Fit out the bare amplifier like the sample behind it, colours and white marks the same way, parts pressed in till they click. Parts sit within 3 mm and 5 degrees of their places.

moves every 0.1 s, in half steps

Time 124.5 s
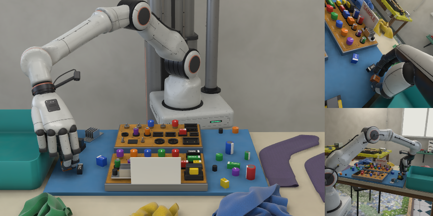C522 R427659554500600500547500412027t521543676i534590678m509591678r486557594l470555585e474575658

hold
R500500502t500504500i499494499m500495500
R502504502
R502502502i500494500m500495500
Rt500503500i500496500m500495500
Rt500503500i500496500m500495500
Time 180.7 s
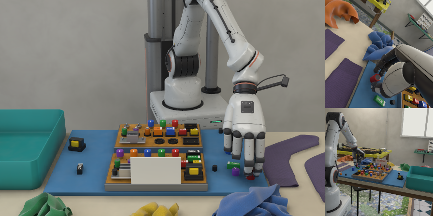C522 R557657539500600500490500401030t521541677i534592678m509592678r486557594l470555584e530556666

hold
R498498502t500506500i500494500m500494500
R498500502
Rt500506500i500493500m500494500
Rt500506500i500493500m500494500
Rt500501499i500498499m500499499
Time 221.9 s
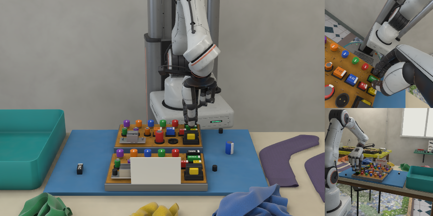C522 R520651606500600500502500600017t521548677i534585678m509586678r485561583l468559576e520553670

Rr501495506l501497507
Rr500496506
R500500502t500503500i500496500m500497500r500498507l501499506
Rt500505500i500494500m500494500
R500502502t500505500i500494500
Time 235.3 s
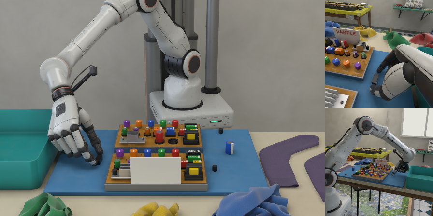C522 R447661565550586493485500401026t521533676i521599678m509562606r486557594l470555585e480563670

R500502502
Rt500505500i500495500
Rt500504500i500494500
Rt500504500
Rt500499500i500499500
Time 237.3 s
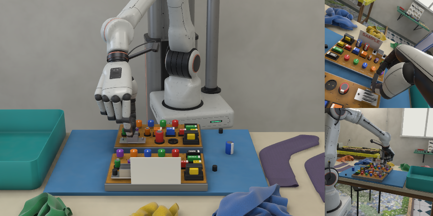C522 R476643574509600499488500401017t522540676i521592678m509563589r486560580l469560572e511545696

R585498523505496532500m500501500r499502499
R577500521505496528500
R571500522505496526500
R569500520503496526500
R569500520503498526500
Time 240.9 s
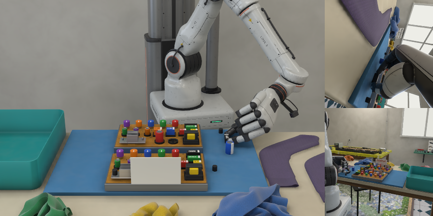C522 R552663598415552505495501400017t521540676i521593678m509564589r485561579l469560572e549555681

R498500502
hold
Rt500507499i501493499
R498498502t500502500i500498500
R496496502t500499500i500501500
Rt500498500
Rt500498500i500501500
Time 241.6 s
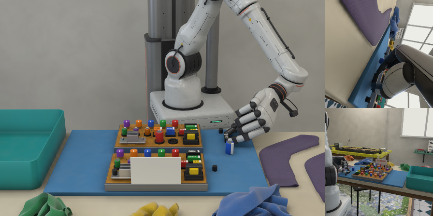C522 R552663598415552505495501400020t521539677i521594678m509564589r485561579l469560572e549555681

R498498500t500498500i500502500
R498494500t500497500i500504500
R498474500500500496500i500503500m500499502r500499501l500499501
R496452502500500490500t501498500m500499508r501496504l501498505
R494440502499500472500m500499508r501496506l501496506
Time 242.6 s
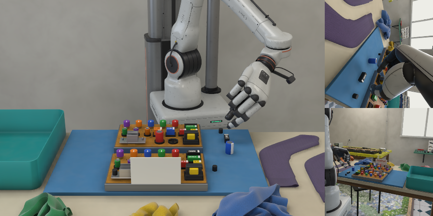C522 R551648598434575504495501400025t521534677i521599678m509563602r486557590l469557580e530546696

Rm500500502r500500503l500500502
Rm500500502r500500503l500500502
Ri500501500m500500502l500500502
Rt500495501i501508502m500499507
Rt500480503i502519503m499503529l501499501
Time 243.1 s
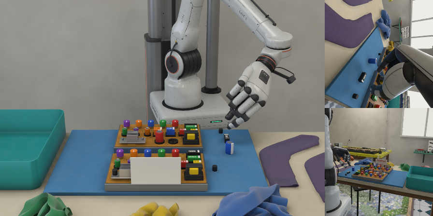C522 R551648598434575504495501400030t521532677i522604679m509562608r486557594l469557583e530546696

Rt500465501i507536501m497531559l501499501
Rt500460498i507539497m496575564
Rt500469496i508525497m501573542
Ri506514497m503555513l500500501
Rm503524501
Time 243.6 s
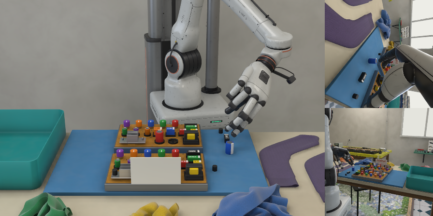C522 R551648598434575504495501400137t521485675i532647677m508642678r486557594l470556584e531546696

Ri502503499
hold
R498498500500504496500t500504501i500496501m501494500
R496498498500514492500t500509501i500493500m501488499
R494496496498528486500t500514501i501491500
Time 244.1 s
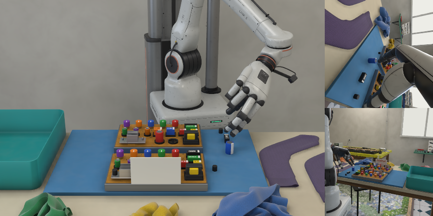C522 R551648598438578508487501401127t521492677i533640679m509640678r486557594l470556585e531546695

R490496496495542482500t500513500m500489500
R490496496493550478500t500511500i500492499m500488500
R488496496491554478500t500512500i500490499m500487500
R488496498489552480500t500513500i500490500m500488500
R488496498487552480500t500512500i500489500m500488500
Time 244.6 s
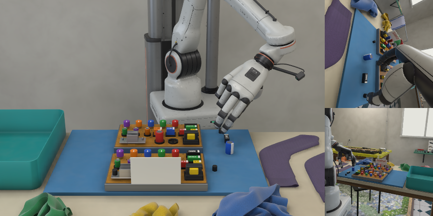C522 R550648598464590525442500418091t521512677i534625678m509622678r486557594l470556585e533547689

R488496498485552480500t500510500i500487500m500488500
R488496500483552485500t500510500i500489500m500488500
R488498504482552487500t500509500i500488500m500488500
R490500504480552487500t500509500i500488500m500488500
R490502504480552489500t500509500i500488500m500488500
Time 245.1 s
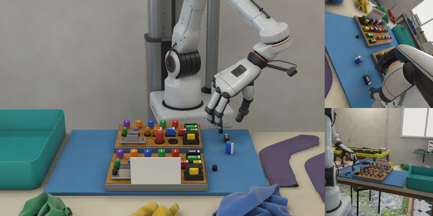C522 R549648598491598519410500457057t521526677i534605678m509603678r486557594l470556585e532548687

R492506506480552493500t500509500i500488500m500488500
R492512506480552495500t500510500i500488500m500488500
R492518506480548497500t500510500i500489500m500495500
R494524504482540499500t500510500i500494500m500495500
R496528504488528500500t500501500i500499500m500498500
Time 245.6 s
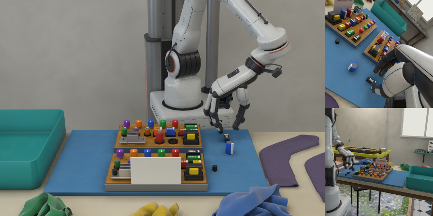C522 R548654598500600502400500500028t521541677i534590678m509590678r486557594l470556585e533549685

R498524502494514500500t500504499i500497499m500495499r500501497l500500498
R498512502t500503500i500498500m500499500r500501500l501500500
Rt500503500i500498500r500500499
Rt500499500r500500501l500500501
Rt500501500
hold
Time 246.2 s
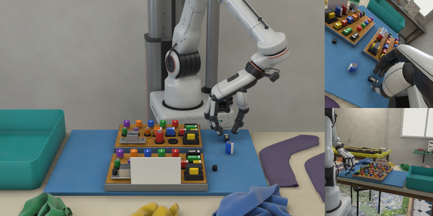C522 R548656598500600500400500503025t521543677i534588678m509588678r486557593l469556585e534549683

hold
R498508500500502500500
R498518500
R500518502
R500514502
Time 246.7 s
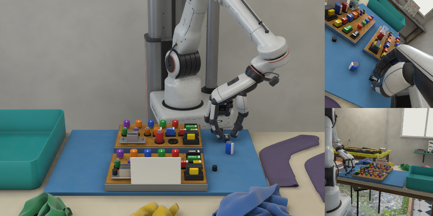C522 R548660598500600500400500504023t522544677i534588678m509588678r486557593l469556585e534550682

hold
hold
hold
R498502502t500504500i500495500m500496500
R498504502t500505500m500495500
R498504500i500495500m500495500
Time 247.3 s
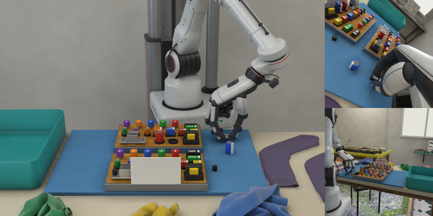C522 R548661598500600500400500504017t522547677i534585678m509585678r486557593l469556585e535550682

R498500500t500504500i500494500m500495500
Rt500504500m500495500
Rt500501500i500499500m500499500
Rt500507497i499498498m499498498r500500499l501500498
R498496502t501514496i498495498m499495497r500500496l501501496
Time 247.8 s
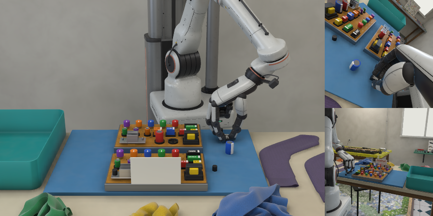C522 R548661598500600500400500504013t522548677i534582678m509582678r486557593l470556584e535550681

R496472504500504500500t501517494i498493497m499493496
R490446506500514500500r500500496l501501496
R478440513500534500500t501515495i499491497m500492497r500500496l501501497
R467448519500552500500r500500496l501501497
R459462523500562500500r500501496l500501497
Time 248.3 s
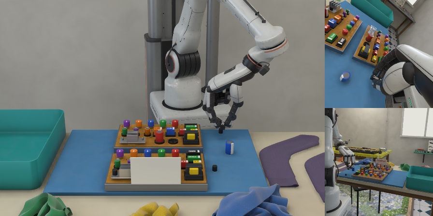C522 R544649601500600500404500528010t521551676i534582678m509582678r486557587l470557578e532549683

R457478523502566500500r500501496l500500497
R457490523502566500500r499501496l500501497
R459496525502564500500
R459498525502564500500r499501497l500501497
R457500525502566500500
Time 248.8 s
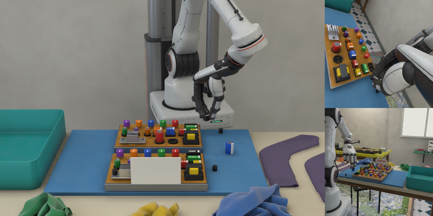C522 R532646607500600499439500579010t521551676i534581678m509582678r486558582l469559574e528550679

R457500525502564500500
R459502525502564500500r500502499
R461508523502562500500
R465516521502554500500
R475524517500538498500
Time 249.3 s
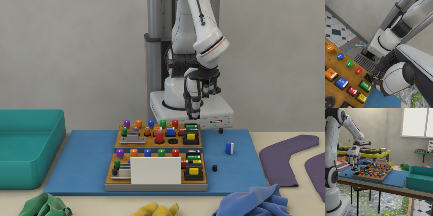C522 R522648613500600501493499600010t521551676i534581678m509582678r486560580l469559573e521550678

R486526510500520498500
R494516504500508500500
hold
hold
hold
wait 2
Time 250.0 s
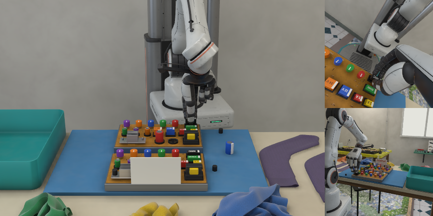C522 R520652615500600501503499600010t521551676i534581678m509582678r486560580l469559573e519550677

R500500502
hold
R500498502
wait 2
R500506498504500498500
R498510498508500498500
R498510498506500500500
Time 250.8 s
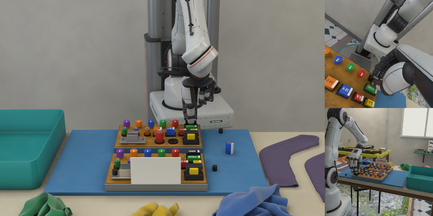C522 R520654614501600504503496600010t521551676i534581678m509582678r486560580l469559573e519551675

R500506500
R500502502t502514496m499491496r500501499
hold
hold
Rt501511497i499493498m500494497
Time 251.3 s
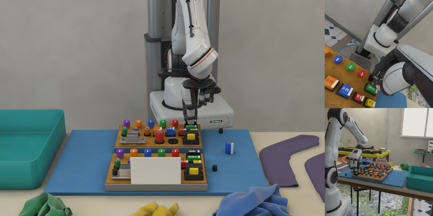C522 R520654615501600504503496600010t522551676i534582678m509582678r486561579l469559572e520551674

R498498500t500504499i500498499m500498499
Rt500499500i500501500m500501500
Rt500499500m500501500
R500496500t500498500i500502500m500501500
R500494500
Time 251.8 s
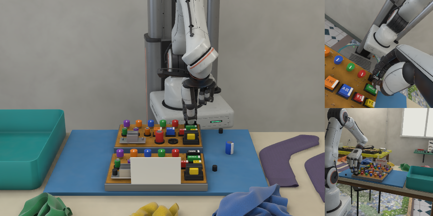C522 R520653614501600504503496600014t522550676i534584678m509584678r486561579l469559572e520551674

R500490504496500500500t500498500
R500488506492498502500t500498500
Rt500499500
R500496504498500500500t500501500i499501500m500501500r500499502l501497503
Rt500500501r500497509l501497508
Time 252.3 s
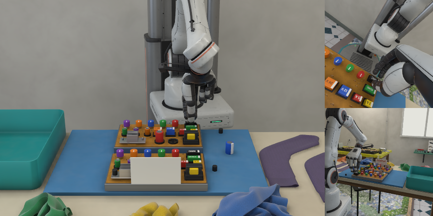C522 R520652615500600500502500600016t521548676i534585678m509585678r486560581l469557574e520550677

Rr500498506
Rt500501501i500496500m500496500r500498511l501499509
Rt500506500i500494500m500494500
R498500500l500500504
R498502500t500506500i500494500m500494500
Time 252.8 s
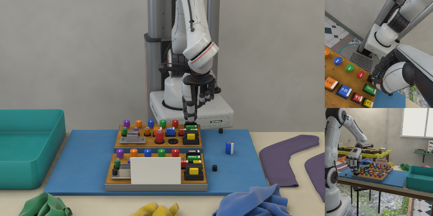C522 R520652615500600500502500600006t521553677i534580678m509579678r486557593l470555585e520550677

R500504502t500505500i500494500m500494500
R500510502t500505500i500494500m500494500
R500516500t500502499i500498499m500498499
R498522500t500507497i499496498m499496498r500500499l501500499
R498524500t501511497i499494498m499493498r500500496l501500496
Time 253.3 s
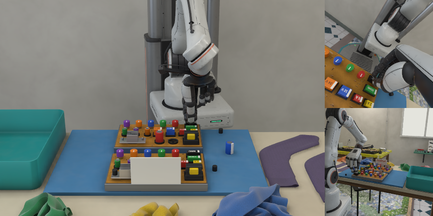C522 R520653615500600500502500600000t521555677i534575678m509576677r486557593l470555584e520550677

Rt501514496m499493498
R500522498r500500496l501501496
Rt501513496r500500496l501501496
Rr500500496
R500520498t501509497
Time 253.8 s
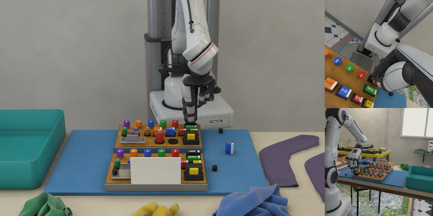C522 R520653615500600500503500600000t521558676i534574678m509576678r486557586l470556578e520550677

R500508498t501504498i499500499m500498499r499500500l501500500
R500494496500498500500t501493500i500509500m500507500r499501504l500500502
R510482486500490500500t500486500i501514501m500513500r499500505l501498504
R519472473500480500500t500485501i500514500m500513500r500500506l501498504
R536480453500464500500r500500503l500499503
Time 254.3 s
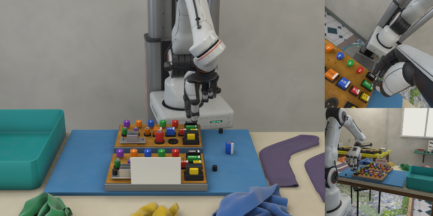C522 R523649610501600500491500600021t521546676i534587678m509588678r486557592l471555582e521551676

R550492434500450500500r500500503l500500502
R556500426500444502500
R556500424498442502500l500501502
R556500424498444500500m500499500
R556500424498444500500
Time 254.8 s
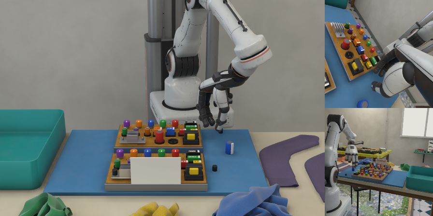C522 R538649590500600502442499581025t521544676i533589678m509589678r486557594l470556585e532559662

R554500428498446500500
R548500438496452498500
R535506455496464498500
R519512471496478500500
R508508486496488500500
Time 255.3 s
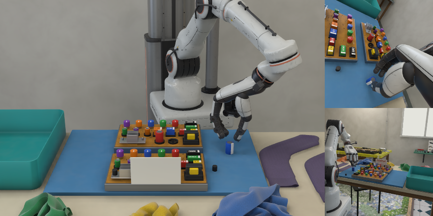C522 R548651577499600502418498557024t521544676i533589678m509589678r486557594l470556585e540566655

hold
hold
hold
R498504502t500497500i500503500m500503500
R498508502498498498500
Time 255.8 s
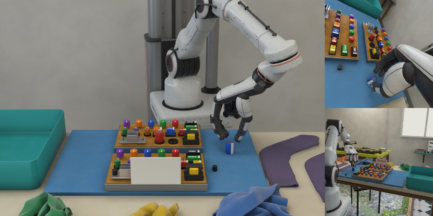C522 R548652577500600500418500557027t521542676i533591678m509590678r486557594l470556585e540566656

R498518502
R498524502500500500500
R498522500
R498514500
R498506502
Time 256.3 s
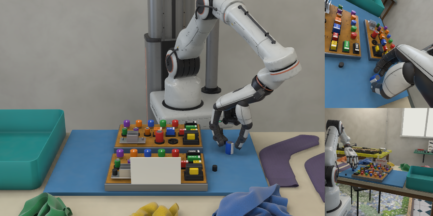C522 R548657577500600500417500556030t521541676i533592678m509592678r486557594l470556585e541567655

hold
hold
R500500502t500503500i500498500m500498500
R498502502t500505500i500496500m500495500
R498502502
Rt500504500i500496500m500495500
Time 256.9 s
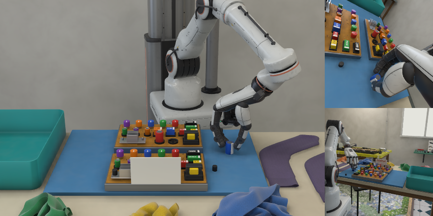C522 R548658577500600500417500556022t521545676i533589678m509587678r486557594l470556585e541567655

Rt500503500i500496500m500495500
Rt500503500i500496500m500495500
Rt500499500i500496500m500501500
R498494500t500505499i500499500m500497499l500500499
R496470502500496500500t501517495i499494498m499492496r500501497l501500497
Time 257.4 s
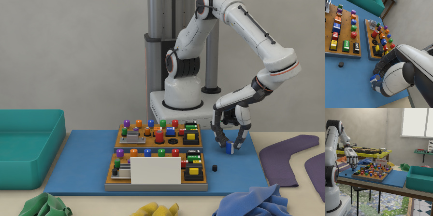C522 R548657577500600500417500556018t521546677i534585678m509585678r486557594l469556585e541566655

R492444502500490500500t502523493i498492497m499489496r500500496l501501496
R482430505500472500500i498491496m499489495r500500496
R470430507500452500500t502523492i498489496m499488495r500500496l501501496
R464446509500442500500t502526491i498488496m499487494r500500496
R460462509500438500500t502527490i498487496m500486494r500501496l501501497
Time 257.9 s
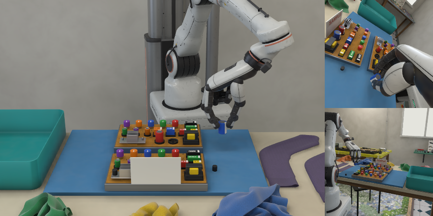C522 R541641578501600500402501520015t522549676i533585678m508584678r486557587l470557579e536556668

R460476509500438502500r500501496l500501497
R460482511498436502500r500501496l500501497
R460488511498436500500
R460490509498436500500r499501496l500501497
R460492509498438500500
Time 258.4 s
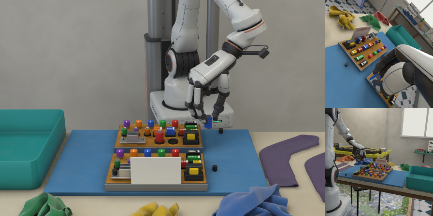C522 R531637580501600501408501460015t522549676i534585678m509584678r486558582l469559574e526546689

R460496509498436500500
R460498509496436500500r500502498l500500499
R460498511496438500500
R460498511498438500500
R462498509498440500500
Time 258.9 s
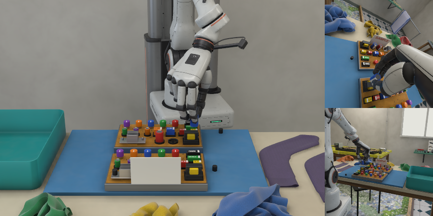C522 R520637582500600502448502415015t522549676i534585678m509584678r486560579l469559573e518544709

R466500507498446498500
R468500507496454498500
R472502505496460498500
R474504505498462500500
R476506505498464500500
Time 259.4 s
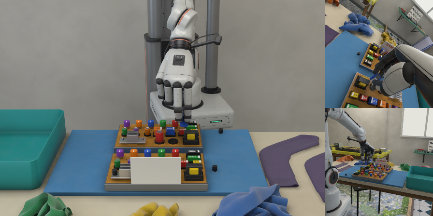C522 R513638584499600501488501401015t522549676i534585678m509584678r486560579l469559573e518544716

R478508505498466498500
R476510505500466498500
R476516505500466498500
R478522503500466498500
R478530503500466498500
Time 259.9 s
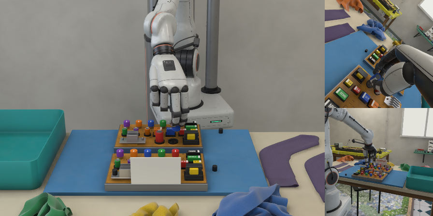C522 R507642585500600501521501402015t522549676i534585678m509584678r486560579l469559573e518544712

R482536503498474500500
R490536502498486500500
R496526504500494500500
R498510502t501526490r499501500
Rt500521493i498489496m499488495r499501499l500501499
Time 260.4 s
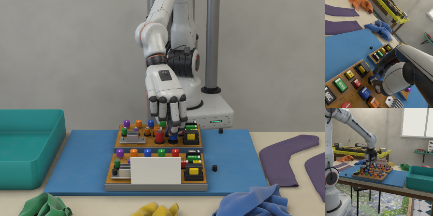C522 R504649585500600500531500405015t522549676i534585678m509584678r486560579l469559573e516544706

Rt499517495i498491497m499490496
hold
R500500502498494498500r500501500
R500502502496484496500t500518494
R498506502496486496500t501520493i498490497m499489495
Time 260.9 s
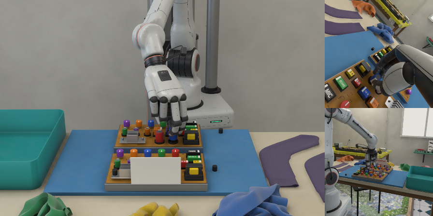C522 R504649585501600498538498407015t521548676i534585678m509584678r485561579l468560572e516544705

R498510502t501523492i498489496m499487494
R500510502t501526490i498487495m499486493
R500506500t501522493i498489496m500488495
Rt500517494i498491497m500490496
hold
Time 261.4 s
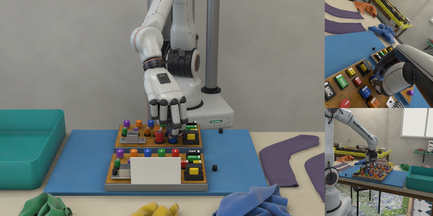C522 R504651585502600498539497408015t521548676i533584677m509584678r485561579l468560572e516544704

hold
R500506502
R500514504
R500514504
R500518504t500521493i498490496m500489495
Rt501524492i498489496m500488495
